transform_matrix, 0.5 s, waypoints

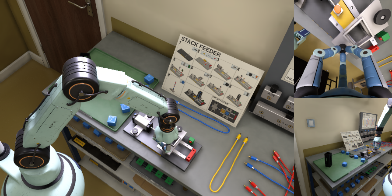R 346 -343 987, 0 -1 -100, 25 -97 1, 13, tips 0 -15 147, 13 9 146, -11 6 146. Base. Camera -181 -621 2104, 49 35 -80, 57 -82 -1
matrix: 0.968 0.252 -0.001 0.346 0.252 -0.968 -0.007 -0.343 -0.003 0.007 -1.000 0.987; gripper: 0.013; thumb: 0.000 -0.015 0.147; index: 0.013 0.009 0.146; middle: -0.011 0.006 0.146
base: 0.000 0.000 0.000

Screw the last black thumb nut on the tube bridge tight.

matrix: 0.610 -0.792 -0.001 0.345 -0.792 -0.610 -0.001 -0.342 0.000 0.001 -1.000 0.981; gripper: 0.020; index: 0.012 0.007 0.147; middle: -0.022 0.010 0.150
